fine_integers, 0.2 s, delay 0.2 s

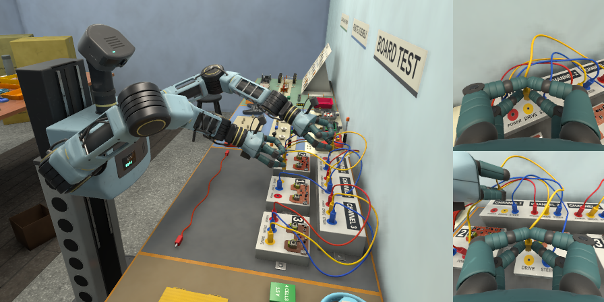R 585 54 113, 91 8 -40, 8 -100 0, 0, tips 19 -4 109, 19 8 109, -19 11 129, -19 -12 130. L 724 141 140, 85 -32 -41, -36 -93 -1, 0, tips 19 4 109, 19 -8 109, -19 -15 131, -19 8 128. Base. Camera 612 -814 539, -21 88 -43, 97 22 -1
58538,5439,11288,-25921,-1079,-16874,0,1857,-418,10929,1857,820,10911,-1857,1133,12931,-1857,-1205,12978,72419,14073,13959,24473,-4666,15876,0,1857,425,10929,1857,-803,10918,-1857,-1511,13060,-1857,777,12820,0,0,0

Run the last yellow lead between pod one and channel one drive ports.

58536,5299,11320,-25978,-975,-16892,1,1857,-312,10760,1857,517,10735,-1857,222,12552,-1857,-154,12502,72349,13975,14058,24470,-4666,15878,6,1857,318,10785,1857,-549,10770,-1857,-143,12497,-1857,-583,12136,9,-6,-4
